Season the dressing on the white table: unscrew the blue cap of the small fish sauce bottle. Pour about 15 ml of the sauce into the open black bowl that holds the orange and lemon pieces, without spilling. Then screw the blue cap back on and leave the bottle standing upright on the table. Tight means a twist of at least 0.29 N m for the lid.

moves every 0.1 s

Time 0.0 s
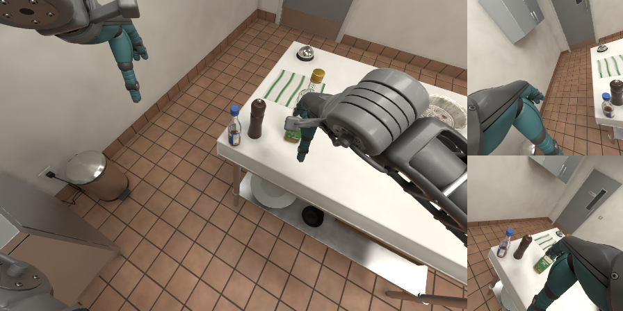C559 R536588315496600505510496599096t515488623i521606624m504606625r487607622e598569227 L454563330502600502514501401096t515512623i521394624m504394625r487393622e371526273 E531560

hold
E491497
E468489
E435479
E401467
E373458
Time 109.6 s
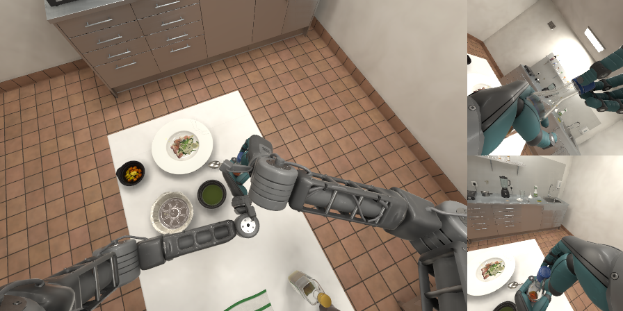C569 R505630298465593508535506593017t507532623i520565626m503564626r487558622e601600248 L509655308547496588588499453001t515487624i520472597m506471588r492470585e426643230 E511569

Rt517536483
R501500501500502500500e499497502
R501500500500508499500t518536483e493499506
R500500500499513499500
R499501500499511499500t519536483
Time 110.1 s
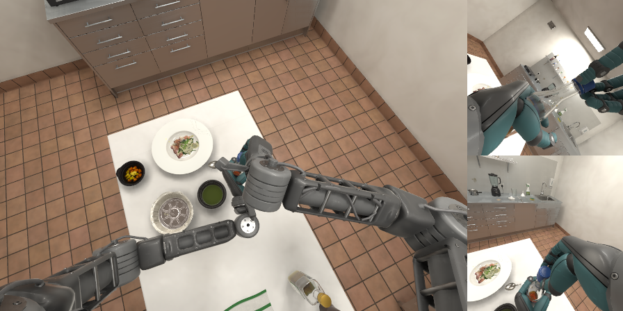C569 R505630298466593511545506589018t508532623i520565626m503564625r487558622e599600249 L509655308547496588588499453001t515487624i520472597m506471588r492470585e426643230 E511569

R500500500500506500500
Rt520536482
hold
Rt515528489i500481493m501489496
Rt505510498i500493498m500496499
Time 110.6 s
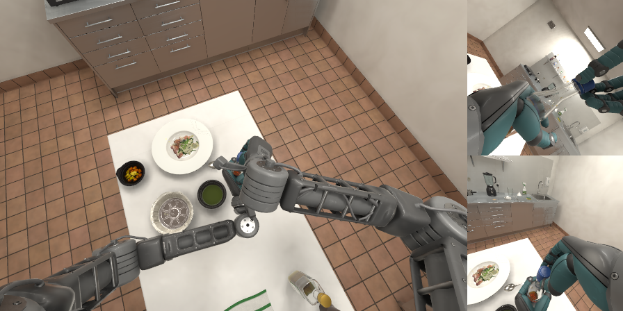C569 R505630298466593511547506588018t509532623i521565626m503564626r487558622e598601250 L509655308547496588588499453001t515487624i520472597m506471588r492470585e426643230 E511569

Rt499499500i500501500m500501500r500501500
Rt500497500i499503500m500503500r500504500
Rt501495500i499505500m500505500r500506500
Rt504483500i499516499m500515499r500520500
Rt507482500i500512499m500512499
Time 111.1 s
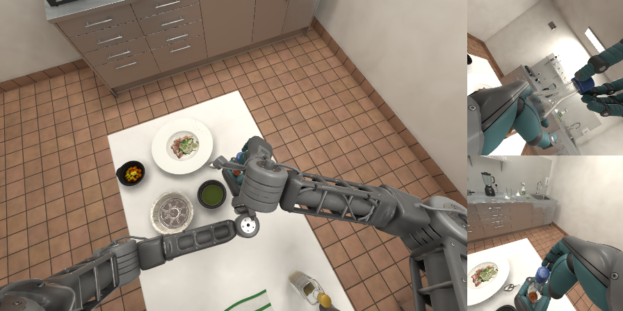C569 R505630298467593512548506588040t510520624i520576626m503574625r487571622e597601250 L509655308546496589589499454001t515487624i520472597m506471588r492470585e426643230 E511569

Rt506489501i501507500
Rt503498500i501500500m501502500
hold
Rt501502500i500499500
hold
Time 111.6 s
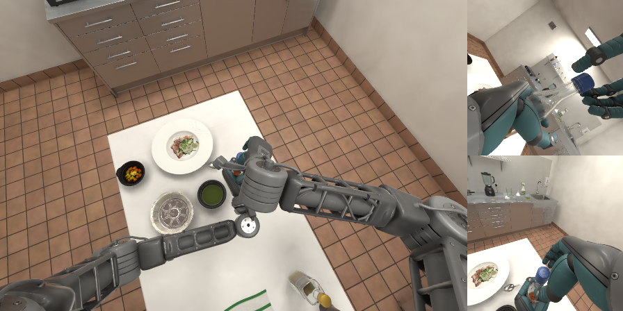C569 R505630298467593512548506588049t515514624i521579625m504579625r487579622e597601250 L509655308546496589589498454001t515487624i520472597m506471588r492470585e426643230 E511569

hold
R505488499
R512476498500499500500
R529472500501495502500
R544479502501490504500e550480465
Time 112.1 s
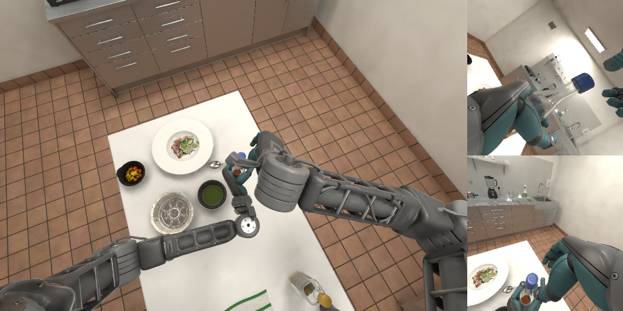C569 R513622298464593511544506590049t515515624i521578625m504579625r487579622e602598248 L509655308546496589589499454001t515487624i520472597m506471588r492470585e426643230 E511569

R555488505502487505500e559478448
R557495507502486506500e556477439
R558503507502485507500e548477434
R558506507503485507500e538475436
R557511508503485506500e528475443
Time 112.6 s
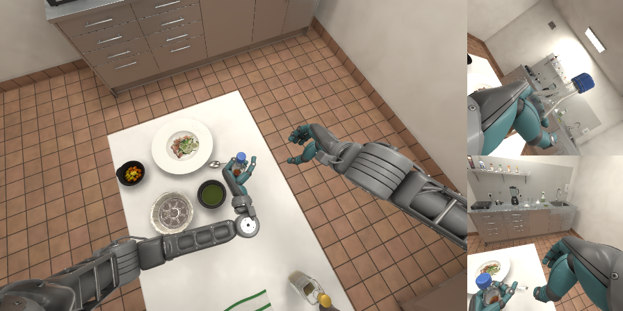C569 R541621301453588504519505598049t515515624i521578625m504579625r487579622e628586218 L509655308546496589589498454001t515487624i520472597m506471588r492470585e426643230 E511569

R556514508503485506500
R555517508503485506500
R554518508503486506500
R546516507503488505500
R537513506503491504500
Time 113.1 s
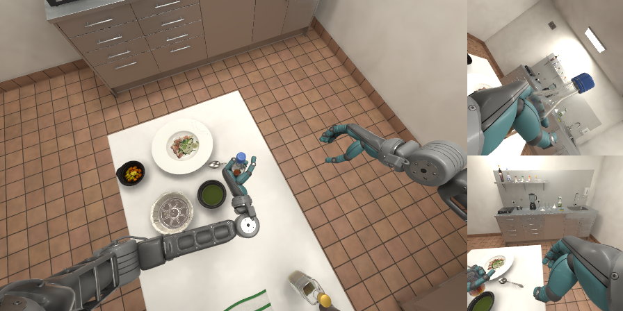C569 R567629305445583496495501600049t515515624i521578625m504579625r487579622e634578201 L509655308546496589589498454001t515487624i520472597m506471588r492470585e426643230 E511569

R526510503502493503500
R518507502501495502500
R509504501500497501500
R503501501
R500500500
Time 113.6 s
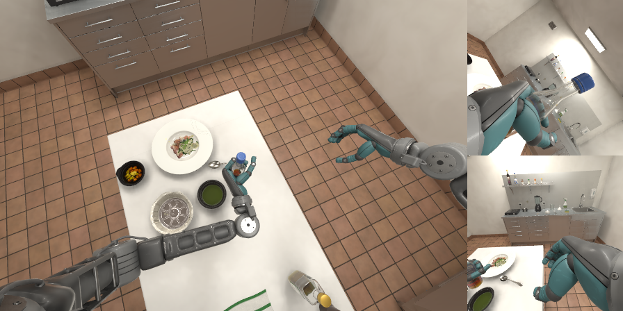C569 R574632305443582494489500599049t515515624i521578625m504579625r487579622e634579200 L509655308546496589589498454001t515487624i520472597m506471588r492470585e426643230 E511569

hold
hold
R500503500e500502500 L500503500e500504499
R500509500e500508500 L500509500e500509499
R500517500e500516500 L500516500e500516500
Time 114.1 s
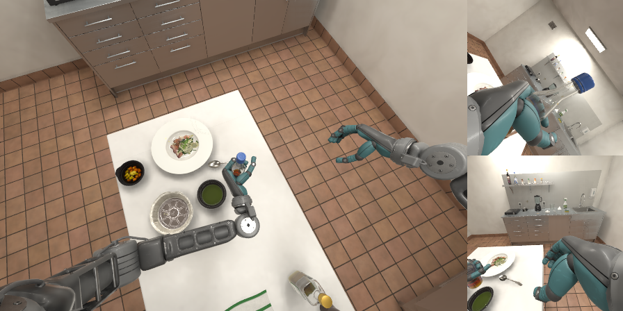C569 R574632305443582494489500599049t515515624i521578625m504579625r487579622e634578200 L509655308546496589589498454001t515487624i520472597m506471588r492470585e426642230 E511569

R499523500e500521500 L500522500e500520500
R499528500e500524501 L500527500e501522500
R500525500e500523500 L500525500e501522499
R500522500e500522500 L500522500e500522500
R500520500e500522500 L500521500e499522500
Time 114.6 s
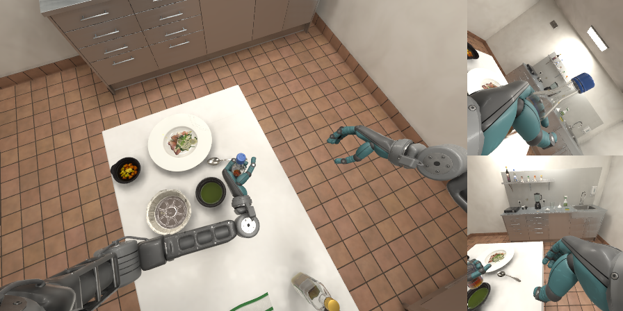C569 R574633305443582493489500599049t515515624i521578625m504579625r487579622e634578200 L509657308546496589589498454001t515487624i520472597m506471588r492470585e427642230 E511569

R500522500e500522500 L500521500e500522500
R500522500e500522500 L500521500e500522500
R500522500e500522500 L501521500e500522500
R500522500e500522500 L500523500e500522500
R500522500e500522500 L500522500e500522500
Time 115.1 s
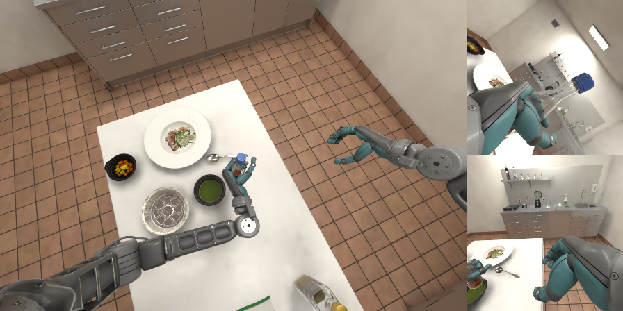C569 R574634305443582493489500599049t515515624i521578625m504579625r487579622e634578200 L509657308546496589589498454001t515487624i520472597m506471588r492470585e427642230 E511569

R500521500e500522500 L500521500e499522500
R500522500e500522500 L500521500e500522500
R500521500e500521500 L500521500e499522499
R500518500e500521500 L500518500e499522500
R500512500e501517499 L500512500e498520500
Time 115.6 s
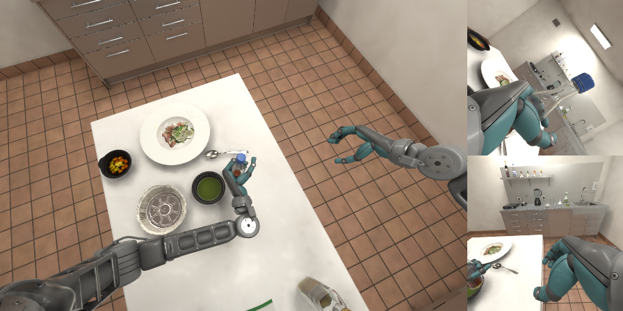C569 R573632305443582493489500599049t515515624i521578625m504579625r487579622e634578200 L509656308546496589589498454001t515487624i520472597m506471588r492470585e426642230 E511569

R501506500 L500506501
hold
hold
hold
R499501500
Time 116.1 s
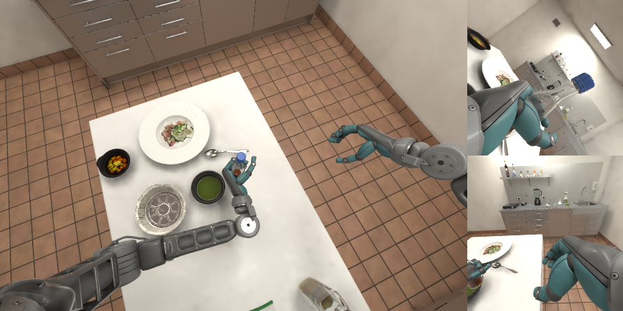C569 R574631305443582494489500599049t515515624i521578625m504579625r487579622e634578200 L509655308546496589589499454001t515487624i520472597m506471588r492470585e426643230 E511569

L501500499
L507503494499503500500
L515507487499507499500
L524511479499510498500
L530513475500512498500
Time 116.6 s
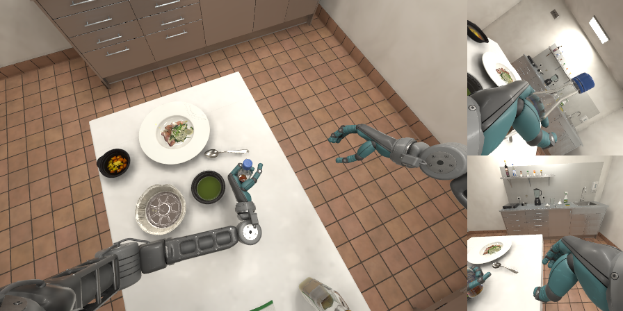C569 R574632305443582493489500599049t515515624i521578625m504579625r487579622e634578200 L517658302555495583583497445001t515487624i520472597m506471588r492470585e427643229 E511569

L533515473500514497500e508501499
L533515473500514497500e508500501
L532515474499514498500
L533517474499514498500
L529523477499512498500
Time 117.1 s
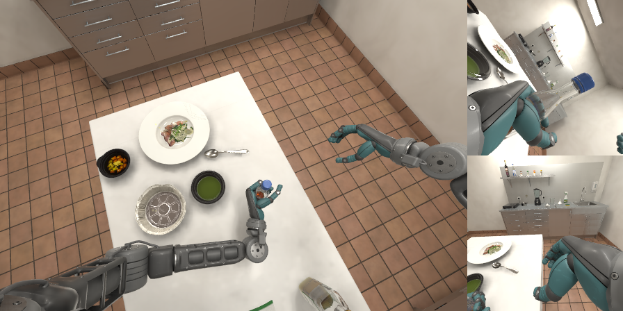C569 R574632305443582493489500599049t515515624i521578625m504579625r487579622e634578200 L532665289571493570569493428001t515487624i520472597m506471588r492470585e432644228 E511569

L524529481500510498500
L514531488500507499500
L505528495
L500521499e510499503
L500515500
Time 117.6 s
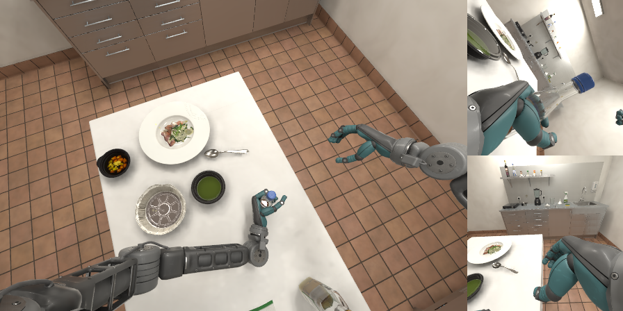C569 R574632305443582493489500599049t515515624i521578625m504579625r487579622e634578200 L539679283578491562562492422001t515487624i520472597m506471588r492470585e440643228 E511569

L500508501
hold
hold
hold
L500500500
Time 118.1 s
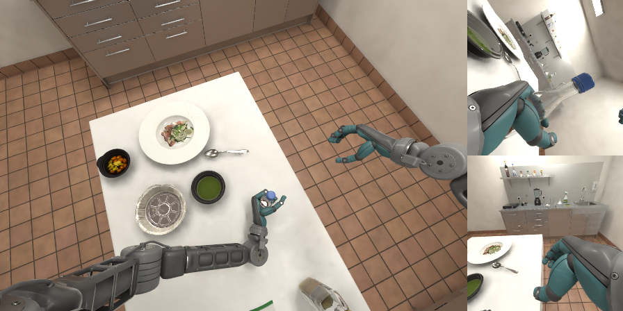C569 R574632305443582493489500599049t515515624i521578625m504579625r487579622e634578200 L539681283578491562562492422001t515487624i520472597m506471588r492470585e441643228 E511569

L500501500
L500502500
L500503500
hold
L500501500
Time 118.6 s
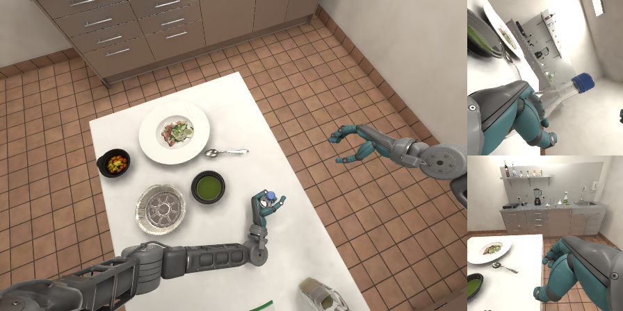C569 R574632305443582493489500599049t515515624i521578625m504579625r487579622e634578200 L539682283578491562562492422001t515487624i520472597m506471588r492470585e441643228 E511569

hold
hold
L500501500
L500503500
L500504500
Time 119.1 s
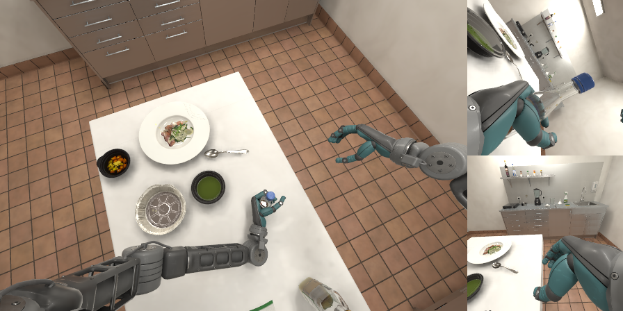C569 R574632305443582493489500599049t515515624i521578625m504579625r487579622e634578200 L539683283578491562562492422001t515487624i520472597m506471588r492470585e442643228 E511569

L500504500
L500505500
L500505500
L499504500
L499503500
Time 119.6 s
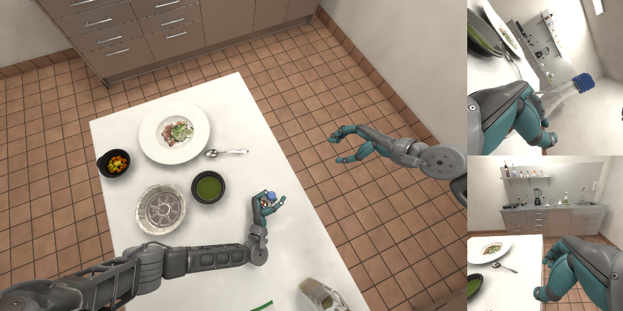C569 R574632305443582494489500599049t515515624i521578625m504579625r487579622e634579200 L539683283578492562562492422001t515487624i520472597m506471588r492470585e442643228 E511569

hold
hold
L499502499t515515501i500497506m500495510r499494511
Lt516510502i500490511m500493512r498493511
Lt517505502i500489511m499492512r498493511
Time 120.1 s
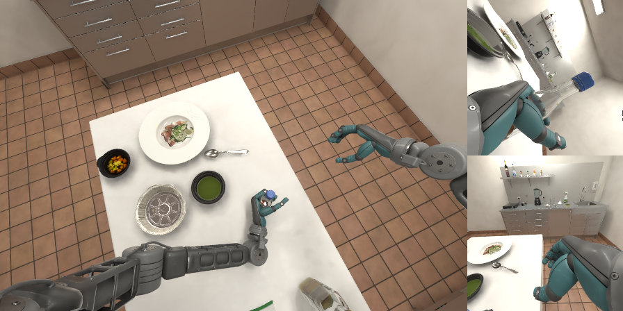C569 R574632305443582494489500599049t515515624i521578625m504579625r487579622e634579200 L539683283578492562562492422016t526498626i520467604m506467596r491467592e442643228 E511569

Lt513502499i499488510m499491511r498491510
Lt507505498i498487509m499490511r499490510
Lt509509495i497487507m500489510r500490509
Lt508507496i498486507m500488510r500489509
Lt503501499i499485506m500487509r499488508
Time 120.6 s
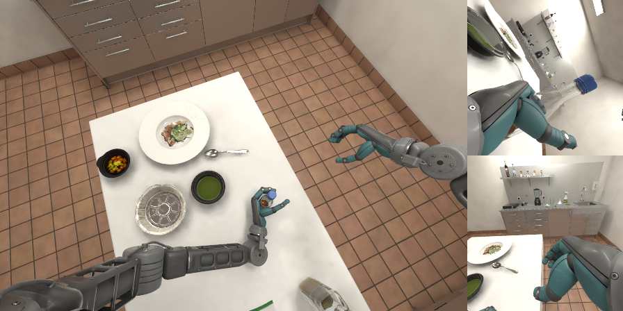C569 R574632305443582494489500599049t515515624i521578625m504579625r487579622e634578200 L539683283578492562562492422041t542505622i518447618m505452613r489453607e442643228 E511569

Lt498497501i500485505m500486508r499487507
Lt496496502i500484504m500486507r499486506
Li500486503m500485506r499486506
Li500489502m500484505r499485505
Li500492502m500484504r499485504
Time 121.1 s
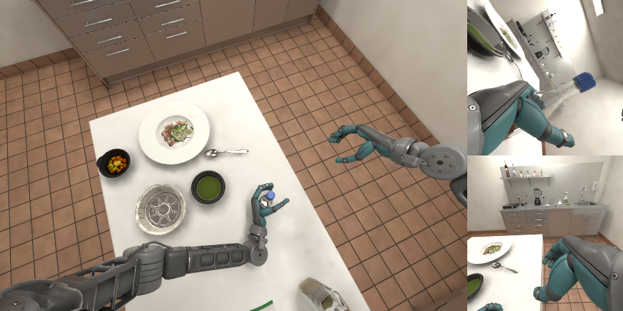C569 R574632305443582494489500599049t515515624i521578625m504579625r487579622e634578200 L539683283578491562562492422062t540502624i518423625m505426625r487429618e442643228 E511569

Li499494501m500483502r499484502
L500501500i499495501m500483501r499484501
Li499495501m499485501r500487501
L499500500t502500500i500496501m499490501r500492501
L499499499t508499498i500496501r500494501
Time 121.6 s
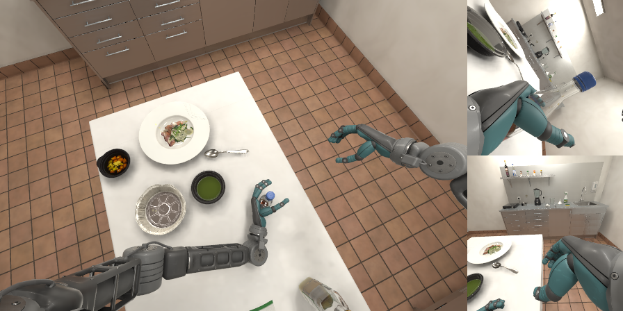C569 R574632305443582493489500599049t515515624i521578625m504579625r487579622e634578200 L539683283578491562562492422077t540502624i517415627m504404628r487409621e442643228 E511569

L497499498t507499498i500495500m500498500r500495501
L496499497t503500499i500495500r500495501
L495499497t498501501i500495500r500495501
L494499496t496502501i501495500m500499500r500495501
L493498495t494504501i502493499m500498499r500496500
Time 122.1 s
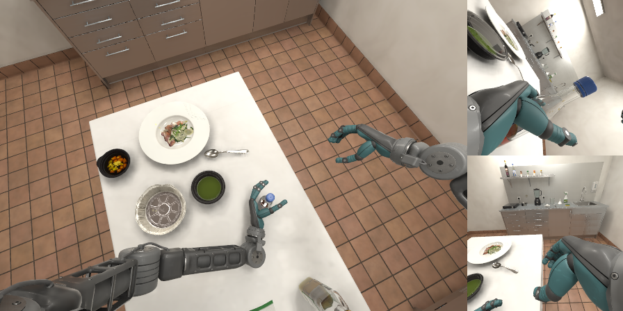C569 R574632305443582494489500599049t515515624i521578625m504579625r487579622e634578200 L537683281578491562562492422083t543503623i517407627m504402628r486400622e440643227 E511569

L492499495t494505500i503492499m500497498r501498499
L491499495t495505500
L490499494t496504500i502497499
L487498491
L484499489
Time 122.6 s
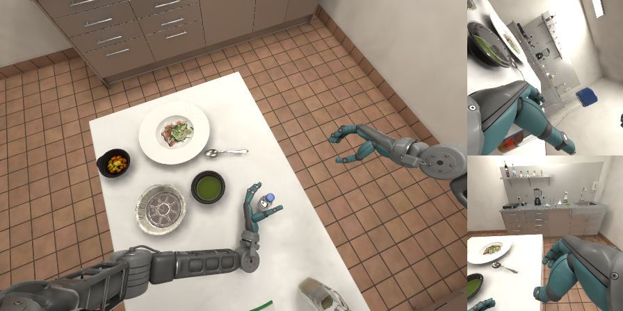C569 R574632305443582494489500599049t515515624i521578625m504579625r487579622e634578200 L531682278578492562562492422094t536509623i521400625m504399626r487399621e434644225 E511569

L481498485
L477497482i500499500
L474494479e472499494
L472491478e470497495
L471486479
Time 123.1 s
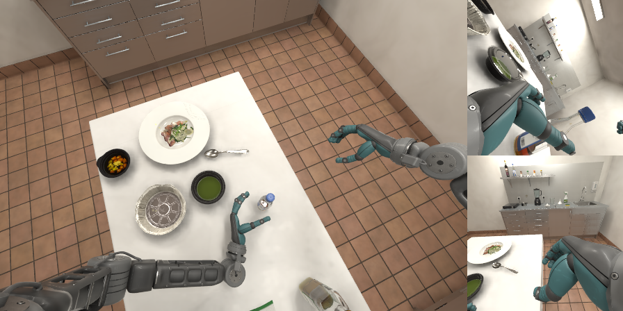C569 R574632305443582494489500599049t515515624i521578625m504579625r487579622e634579200 L519679268578492562562492422095t536509623i521399625m504399626r487399621e421643222 E511569

L471480482
L471471488
L471463496
L470457503e460485506
L471455509e461483510
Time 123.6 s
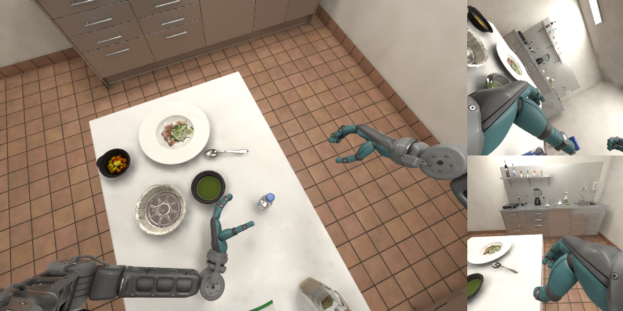C569 R574632305443582493489500599049t515515624i521578625m504579625r487579622e634578200 L503662265578492562562492422095t536509623i521399625m504399626r487399621e401638220 E511569

L475458512e467483510
L479464512
L485473509
L490483506
L496492503
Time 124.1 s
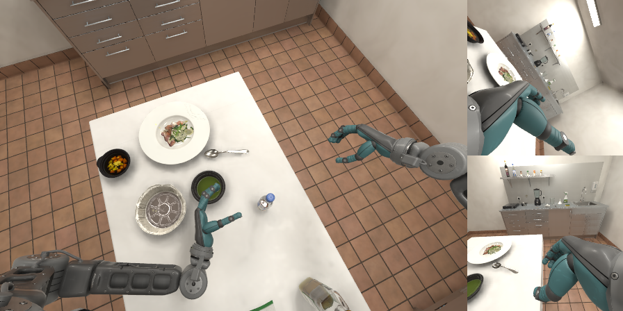C569 R574632305443582494489500599049t515515624i521578625m504579625r487579622e634578200 L495648270578492562562492422095t536509623i521399625m504399626r487399621e388631224 E511569

hold
hold
hold
hold
hold
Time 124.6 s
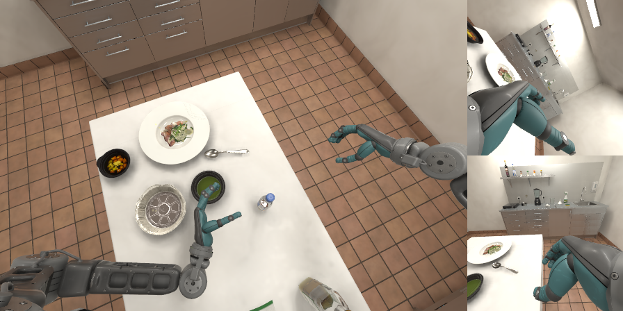C569 R574632305443582494489500599049t515515624i521578625m504579625r487579622e634578200 L495647270578491562562492422095t536509623i521399625m504399626r487399621e388630224 E511569

hold
hold
hold
hold
hold
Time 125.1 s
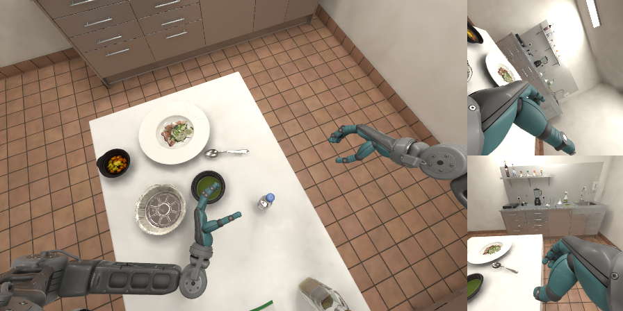C569 R574632305443582494489500599049t515515624i521578625m504579625r487579622e634578200 L495647270578491562562492422095t536509623i521399625m504399626r487399621e388630224 E511569

hold
hold
hold
hold
hold
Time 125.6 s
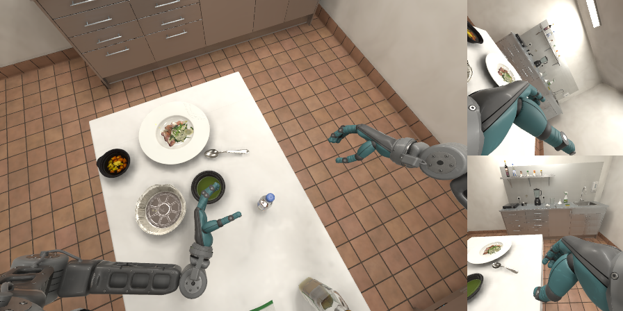C569 R574632305443582494489500599049t515515624i521578625m504579625r487579622e634578200 L495647270578491562562492422095t536509623i521399625m504399626r487399621e388630224 E511569

done
